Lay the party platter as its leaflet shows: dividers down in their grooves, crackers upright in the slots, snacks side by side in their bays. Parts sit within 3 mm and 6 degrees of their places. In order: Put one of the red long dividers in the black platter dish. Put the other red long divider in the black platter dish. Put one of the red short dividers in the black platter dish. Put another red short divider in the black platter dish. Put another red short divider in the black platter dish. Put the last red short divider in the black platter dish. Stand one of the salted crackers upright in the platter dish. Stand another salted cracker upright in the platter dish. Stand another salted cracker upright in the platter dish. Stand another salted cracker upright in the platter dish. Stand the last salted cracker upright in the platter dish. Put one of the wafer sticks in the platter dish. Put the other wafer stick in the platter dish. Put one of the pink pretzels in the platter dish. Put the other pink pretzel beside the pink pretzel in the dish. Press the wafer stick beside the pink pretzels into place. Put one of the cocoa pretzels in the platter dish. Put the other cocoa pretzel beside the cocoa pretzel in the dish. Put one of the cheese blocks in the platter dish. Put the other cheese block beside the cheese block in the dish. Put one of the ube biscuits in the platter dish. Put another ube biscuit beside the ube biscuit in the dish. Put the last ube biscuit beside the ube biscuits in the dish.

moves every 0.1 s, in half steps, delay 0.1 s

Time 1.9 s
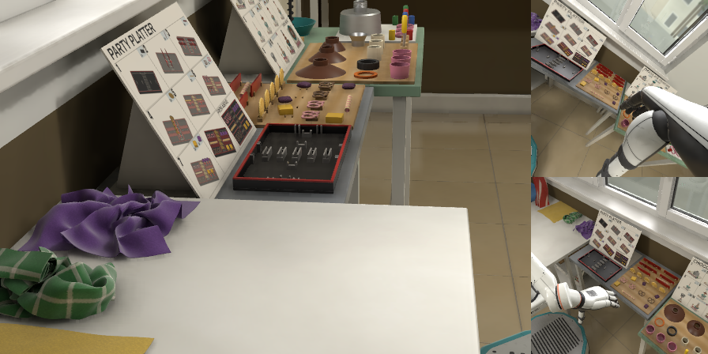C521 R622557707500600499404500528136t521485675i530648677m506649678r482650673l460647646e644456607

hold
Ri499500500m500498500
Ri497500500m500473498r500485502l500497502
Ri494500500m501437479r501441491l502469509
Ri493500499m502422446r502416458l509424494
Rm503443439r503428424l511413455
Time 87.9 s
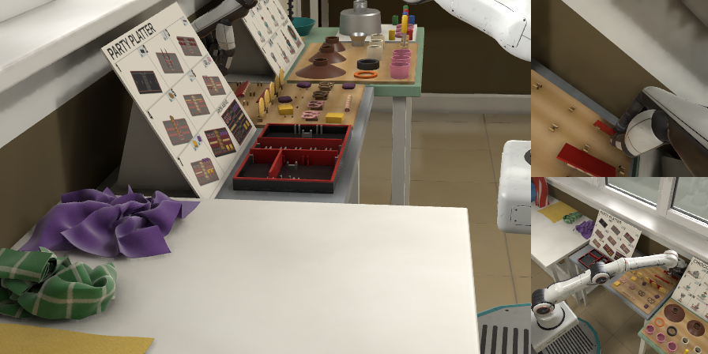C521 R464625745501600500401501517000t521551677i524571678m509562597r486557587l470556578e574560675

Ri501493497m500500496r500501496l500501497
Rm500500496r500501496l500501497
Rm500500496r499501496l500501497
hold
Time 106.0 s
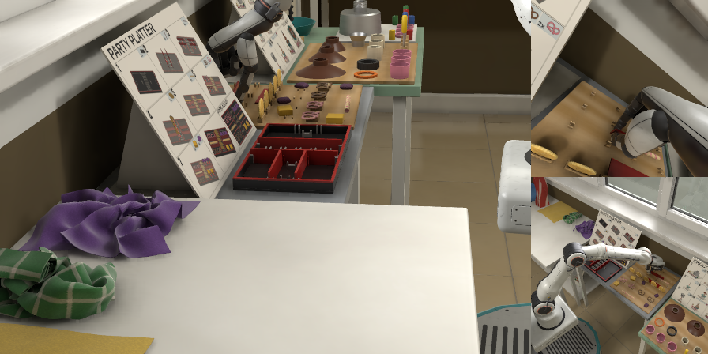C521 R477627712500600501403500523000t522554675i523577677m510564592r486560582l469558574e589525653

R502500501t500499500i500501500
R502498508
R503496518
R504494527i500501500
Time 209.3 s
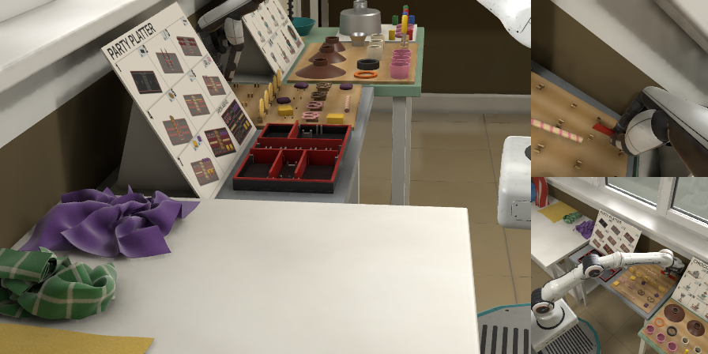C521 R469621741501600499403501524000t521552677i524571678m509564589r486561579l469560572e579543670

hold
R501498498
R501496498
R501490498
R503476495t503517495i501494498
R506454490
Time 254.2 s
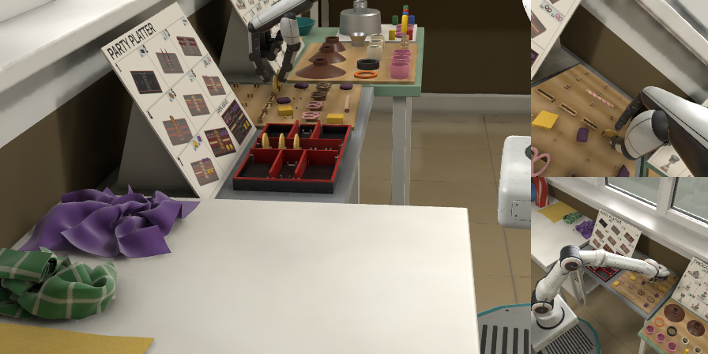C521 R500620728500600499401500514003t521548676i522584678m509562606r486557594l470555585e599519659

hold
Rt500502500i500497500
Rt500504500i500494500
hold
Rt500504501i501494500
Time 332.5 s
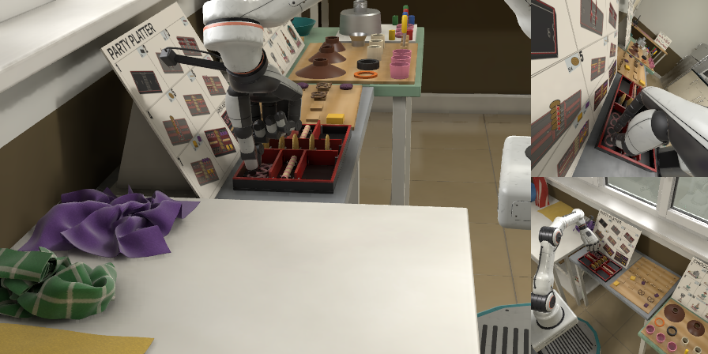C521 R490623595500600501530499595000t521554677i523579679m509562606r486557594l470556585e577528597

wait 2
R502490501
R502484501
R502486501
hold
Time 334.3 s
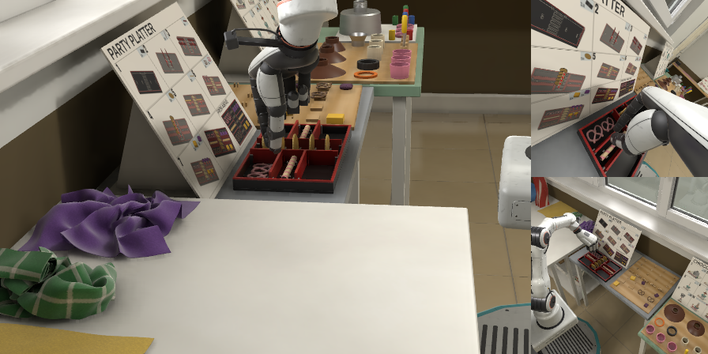C521 R498615598500600501470499595000t521554677i523579679m509562606r486557594l470556585e599511605

R522510510500466500500
R527524510500476500500
R528534508499484502500
R520524506
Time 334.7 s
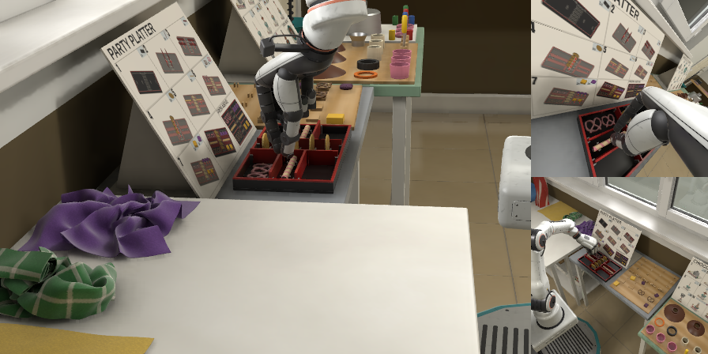C521 R503620600500600501450500586000t521554677i523579679m509562606r486557594l470556585e608507609

hold
hold
hold
hold
hold
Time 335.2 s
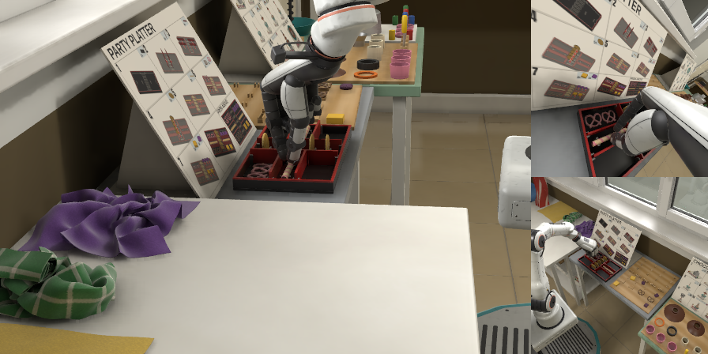C521 R505622600500600501448499585000t521554677i523579679m509562606r486557594l470556585e610507610

hold
R501498503
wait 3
R500504500
R498510499503500499500
R500510500
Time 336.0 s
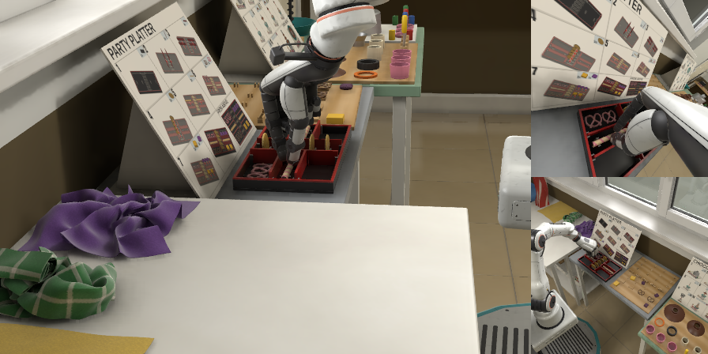C521 R504622600500600501448499586000t521554677i523579679m509562606r486557594l470556585e609507609

R502506501
hold
hold
hold
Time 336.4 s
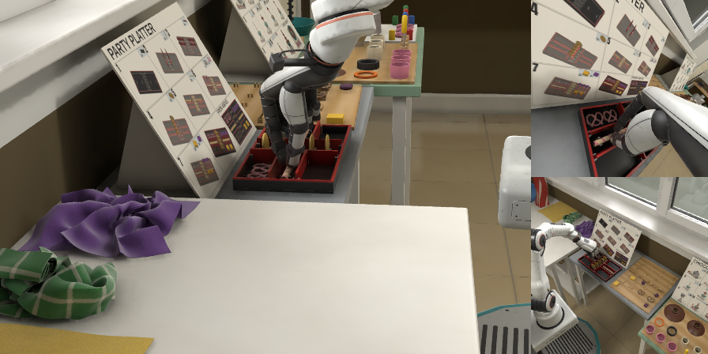C521 R504624600500600502448499585000t521554677i523579678m509562606r486557594l470556585e608507609

R500498500
R499498497
hold
R501500498
Ri499501499
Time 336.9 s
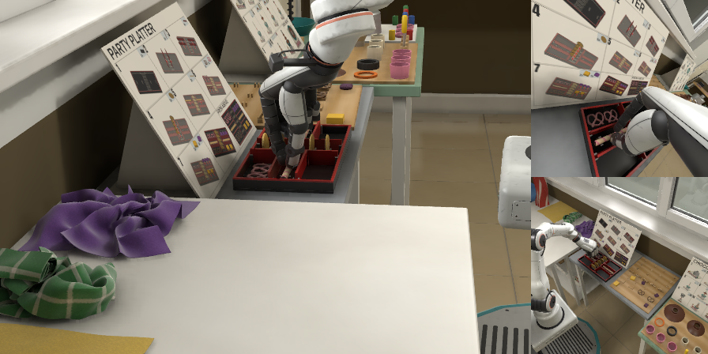C521 R504624599500600502448499586000t521554677i523579678m509562606r486557594l470556585e608508608

R500498500
R502496501
R502492501i499501501
R502488501i500500501m500499500
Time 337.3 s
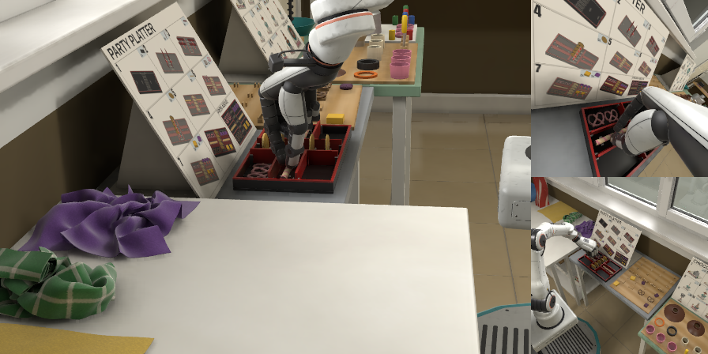C521 R504624599500600502448499586000t521554677i523579677m509562606r486557594l470556585e607508608

R502484501
hold
hold
R501498503
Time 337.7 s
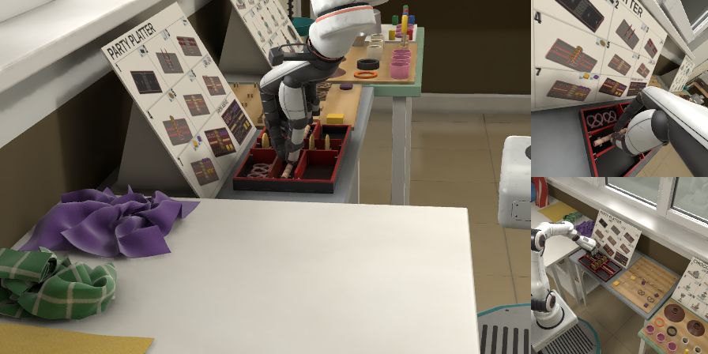C521 R504621599500600502448499586000t521554677i523579678m509562606r486557594l470556585e608507609

hold
hold
hold
R504506505
R505512508497498501500
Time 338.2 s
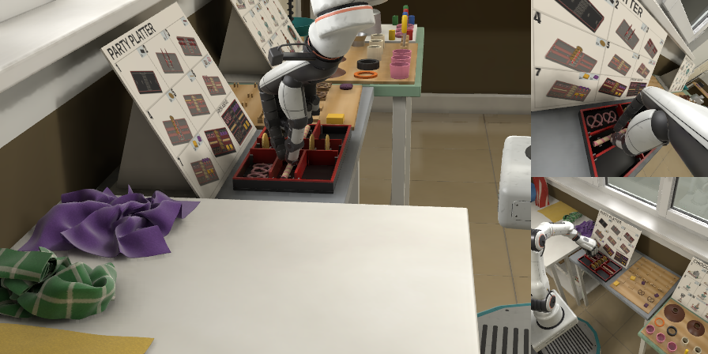C521 R504621599500600502448499586000t521554677i523579678m509561606r486557594l470556585e608507609

R503512507
R502506504500500500500
hold
hold
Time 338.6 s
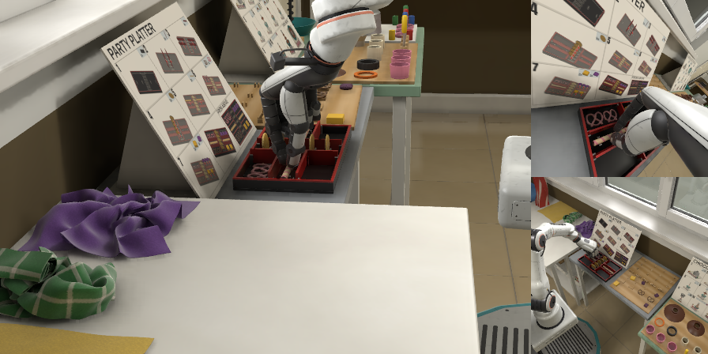C521 R505624600500600501448499585000t521554677i523579678m509561606r486557594l470556585e608507609

hold
R500498500
R501498498
R501498498
R501498498
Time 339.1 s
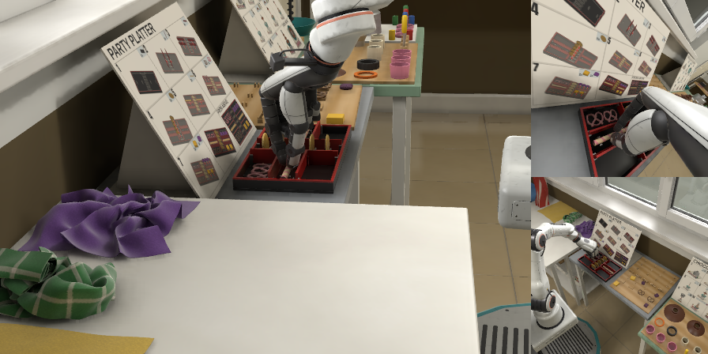C521 R504624600500600501448499585000t521554677i523579678m509561606r486557594l470556585e608507609

R501500498
R501500498
hold
hold
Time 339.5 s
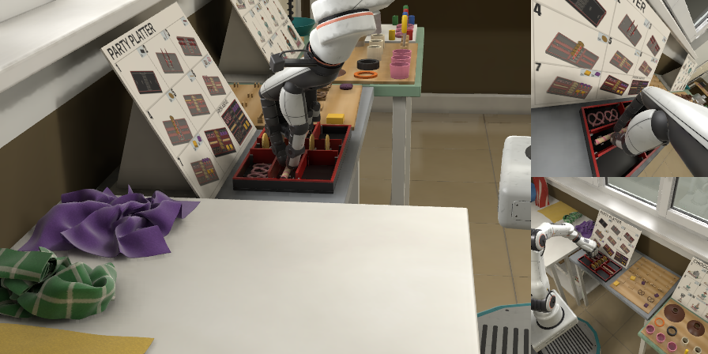C521 R504624599500600501448499585000t521554677i523579678m509561606r486557594l470556585e608507609

R502496501
R502492501
R502486501
R501484503
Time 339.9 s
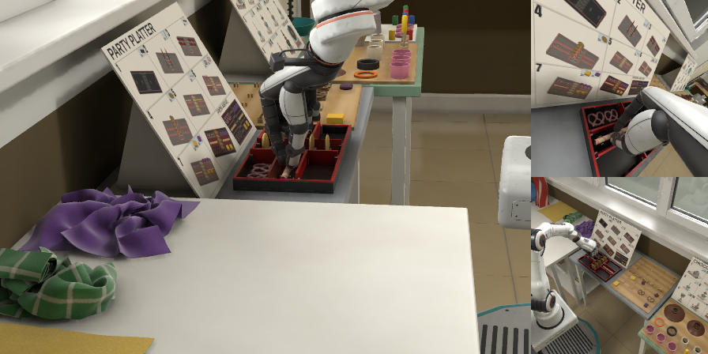C521 R504623599500600501448499585000t521554677i523579678m509561606r486557594l470556585e608507609

hold
R502496501
hold
hold
hold
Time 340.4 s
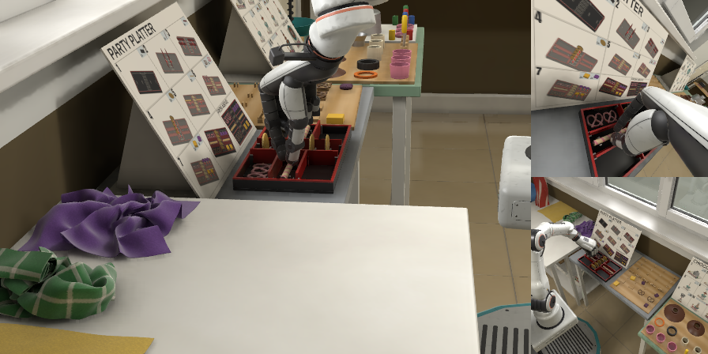C521 R504622599500600501448499585000t521554677i523579678m509561606r486557594l470556585e609507609

R502506504
R505512508
R503512507
R502506504
R502502501
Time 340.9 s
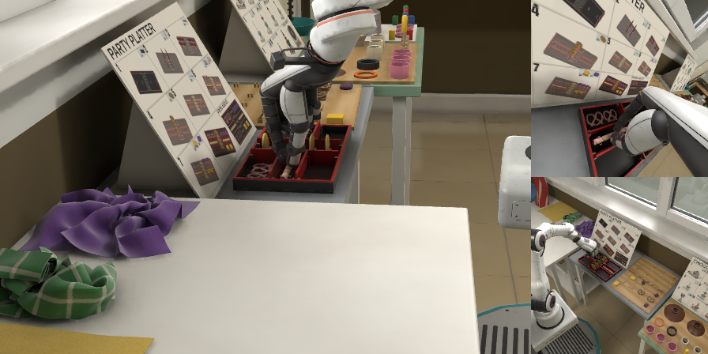C521 R505624600500600501448499585000t521554677i523579678m509561606r486557594l470556585e608507609

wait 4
R502500501
hold
hold
R501500498
hold
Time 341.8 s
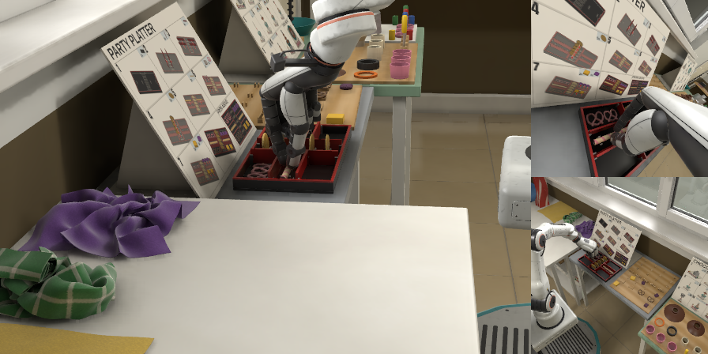C521 R505624600500600501448499585000t521554677i523579678m509561606r486557594l470556585e608507609

R501500498
R501500498
hold
R501498498
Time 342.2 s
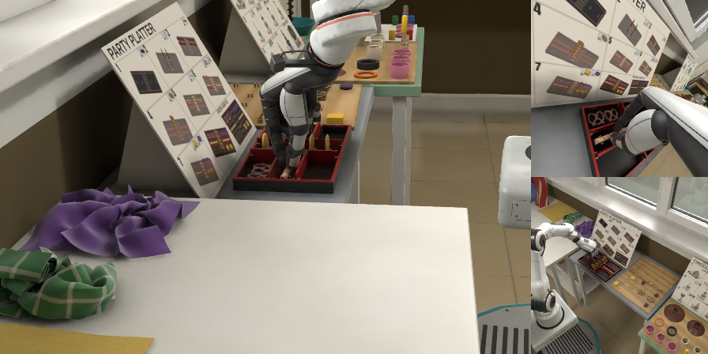C521 R505624599500600501448499585000t521555676i523579678m509561606r486557594l470556585e608507609

Rt500498501
hold
R502496501
R502494501
R502488501t500498500
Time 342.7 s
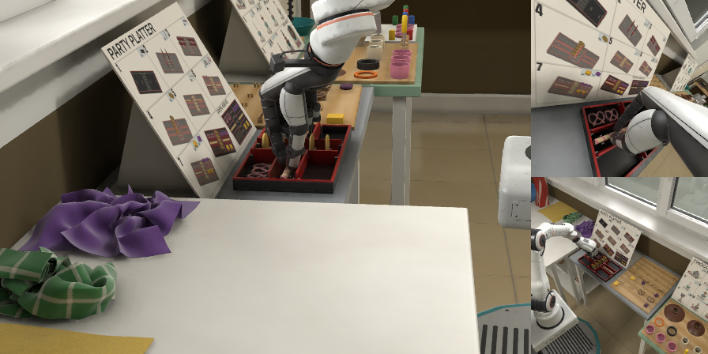C521 R504624599500600501448499585000t521554677i523579678m509561606r486557594l470556585e608507608

R502482501
hold
Rt500501500
hold
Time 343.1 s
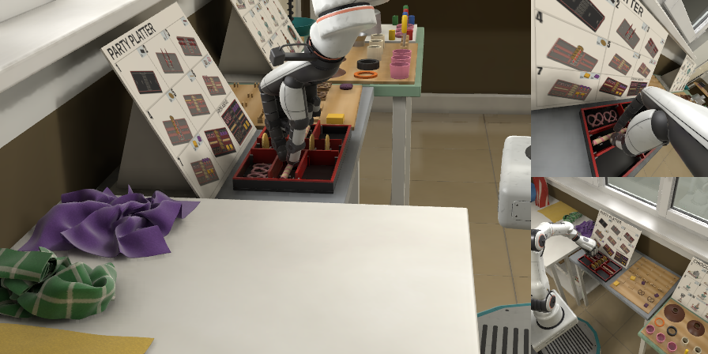C521 R504622599500600501448499585000t521553677i523579678m509561606r486557594l470556585e609507609

hold
hold
hold
R503474507500502500500t500495500i500505500
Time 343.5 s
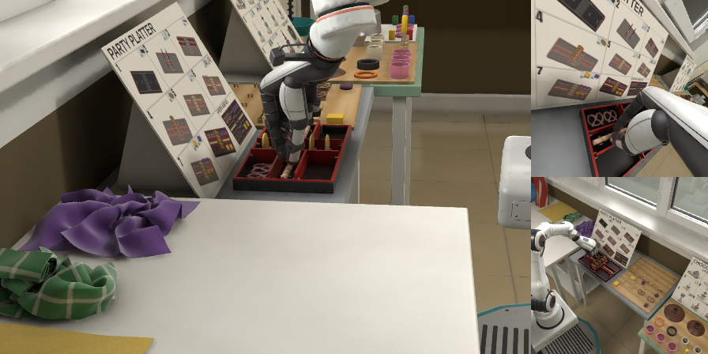C521 R504622599500600501448499585000t522554677i523579678m509561606r486557594l470556585e609507609

R504452519t500489500i499510500
R508450550500506500500t500485500i498515500
R513464582500510500500t500483500i499518500
R518480602500512500500t500485500i499516500
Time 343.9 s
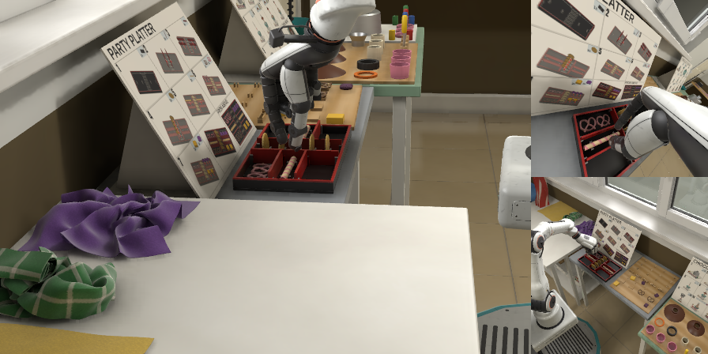C521 R505614604500600501450499586009t522544677i522588678m509562606r486557594l470556585e613506612

R519494607500512500500
R518500609500512500500
R518500612502512501500
R518500609503512499500
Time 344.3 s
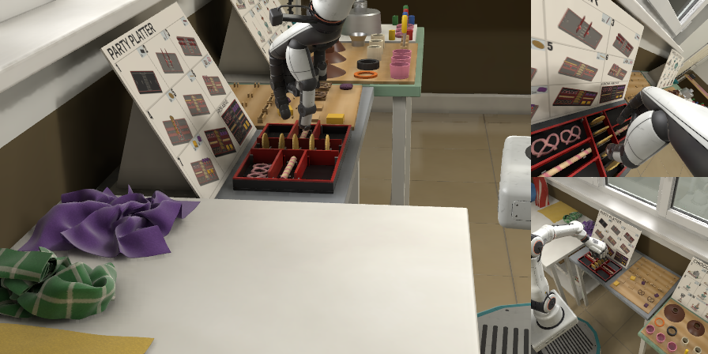C521 R509612626501600500457500590031t521530677i522603678m509562606r486557594l470556585e619504617

R519500607503512499500
R519500607502512501500
R519498610503514502500
R518498609504514500500
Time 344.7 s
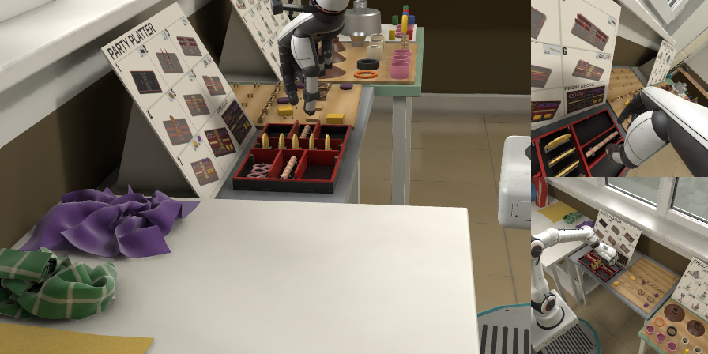C521 R513612650501600499465501594032t521529677i521604678m509562606r486557594l470556585e622503621

R518500609503512499500
R518500609503512499500
R518498609504514500500
R517498606504512500500
